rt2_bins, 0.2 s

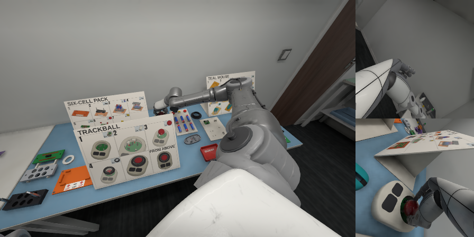R 666 -450 51, 26 -24 -93, 67 74 0, 26, tips 14 21 134, 16 79 135, 7 47 79, -11 44 70. L 458 414 513, 91 42 -9, 42 -91 0, 104, tips 9 10 133, 25 -112 135, 6 -113 135, -11 -113 131. Base. Head -46 43. Camera 113 -61 637, 50 -52 -69, -72 -70 0

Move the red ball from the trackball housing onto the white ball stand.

0 128 128 129 128 128 128 230 128 132 127 128 126 127 128 128 127 128 128 127 128 128 128 128 128 128 0 128 128 128 128 128 128 128 128 128 128 128 128 128 128 128 128 128
